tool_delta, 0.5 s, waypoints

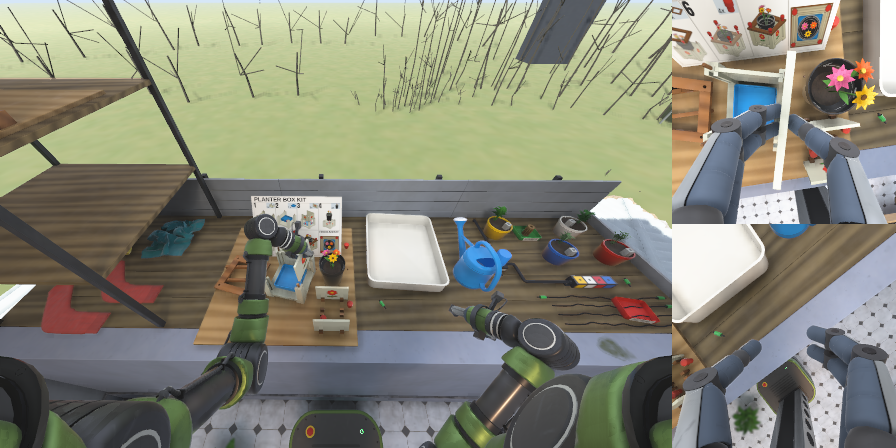R 389 672 257, 18 91 37, 83 6 -55, 50, tips 0 -34 145, 12 33 146, -12 33 146. L -129 679 500, 8 94 34, 97 0 -23, 2, tips 0 10 145, 12 -9 147, -12 -9 147. Base. Head 0 46. Camera 928, 0 72 70, 100 0 0

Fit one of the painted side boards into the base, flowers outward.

R500500500500500500501t500500500i500500500m500500500 L493500514507503500498t500484493i500516493m500516493 B500500500
